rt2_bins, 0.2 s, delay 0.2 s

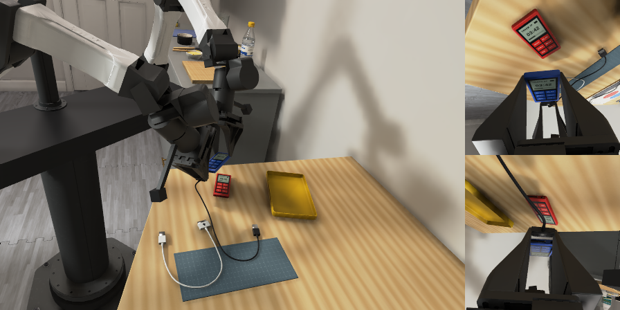R 519 36 86, 9 65 -75, -96 -15 -25, 25. L 496 154 90, 30 -45 -84, 95 16 26, 39. Camera 873 -416 526, -44 72 -54, 80 59 13

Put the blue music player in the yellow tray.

0 130 129 131 129 126 129 205 128 128 128 128 128 128 157
